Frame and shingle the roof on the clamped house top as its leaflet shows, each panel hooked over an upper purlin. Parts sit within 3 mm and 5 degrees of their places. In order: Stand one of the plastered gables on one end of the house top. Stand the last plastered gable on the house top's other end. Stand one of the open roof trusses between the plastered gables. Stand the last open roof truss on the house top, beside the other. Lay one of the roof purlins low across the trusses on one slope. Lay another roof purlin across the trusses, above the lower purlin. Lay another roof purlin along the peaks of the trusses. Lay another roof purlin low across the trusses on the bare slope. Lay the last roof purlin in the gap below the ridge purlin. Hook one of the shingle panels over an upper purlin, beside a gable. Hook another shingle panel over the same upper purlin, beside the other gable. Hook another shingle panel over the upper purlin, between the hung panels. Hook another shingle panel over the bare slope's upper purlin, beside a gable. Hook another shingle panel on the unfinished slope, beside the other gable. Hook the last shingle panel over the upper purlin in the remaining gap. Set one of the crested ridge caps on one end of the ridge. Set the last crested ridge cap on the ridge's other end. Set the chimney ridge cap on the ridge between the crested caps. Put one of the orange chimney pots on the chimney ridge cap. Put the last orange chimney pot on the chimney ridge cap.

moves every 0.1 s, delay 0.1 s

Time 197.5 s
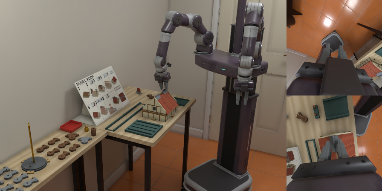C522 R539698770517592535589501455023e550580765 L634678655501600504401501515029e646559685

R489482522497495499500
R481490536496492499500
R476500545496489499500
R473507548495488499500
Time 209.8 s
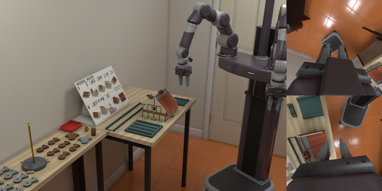C522 R573686749513598517589496455034e592568756 L673678635501600504401500515029e684559666

hold
hold
hold
hold
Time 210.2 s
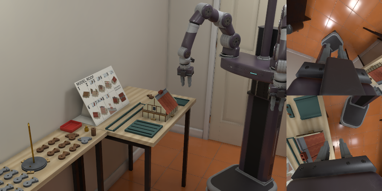C522 R573686750514598516589495455034e593568755 L672677636502600504401501516029e685559666

hold
hold
R501499501
hold
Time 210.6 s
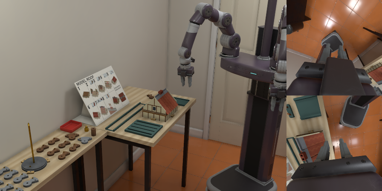C522 R574686749513598517589496455034e593568755 L674678635501600504401501515029e686559665

hold
hold
R497504511499500500488
R492509523498500501500
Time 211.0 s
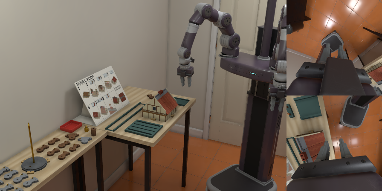C522 R573687751513598516589495455034e592568756 L673678635501600504401501516029e685559665

R485515536496500501500
R481519544496500501500
R480521548496500502500
R481521548496500503500
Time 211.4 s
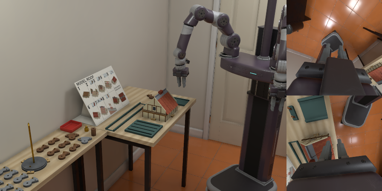C522 R565694767512599510589493455022e584573768 L673678636501600504401501515029e685559665

R481521548497500503500
R481521548497500503500
R480521549498500503500
R480521549498500503500
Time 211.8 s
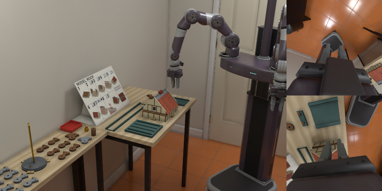C522 R557704786510599505589493455022e577582784 L673678636501600504401501515029e685559665

R481522548499500504500
R481522548499501504500
R481523548499501504500
R482524547499500505500
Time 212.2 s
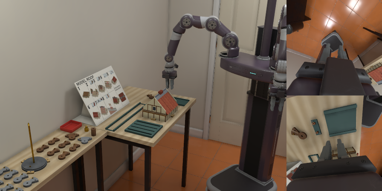C522 R549713806506600501589495454022e574593799 L673678636501600504401501515029e685559665

R483525544500500505500
R486525538500500504500
R490520528500500503500
R494515518
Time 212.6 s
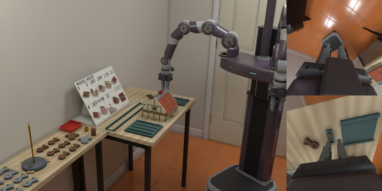C522 R543724821501600499589499454022e574605810 L673677636501600504401501515029e685559665

R496507509
R499502503
hold
R502499500500500501500
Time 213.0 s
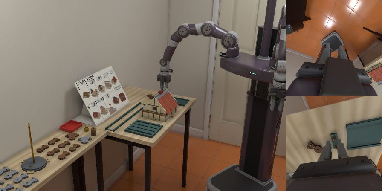C522 R542726824500600500589500454022e574608812 L673678636502600504401501515029e685559665

R501499500
hold
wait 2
R502498499
hold
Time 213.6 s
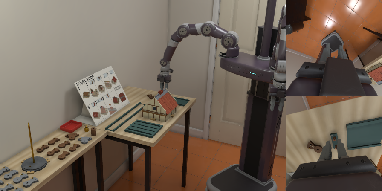C522 R542726824500600500589500454022e574608812 L673677636502600504401501515029e685559665

hold
hold
R501508499
R500516497
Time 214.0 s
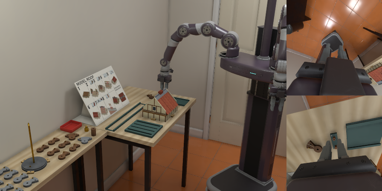C522 R542726824500600500589500454022e573609812 L673677636502600504401501515029e685559665

R500517498
R501512499500500500500
R502508500
R502506500
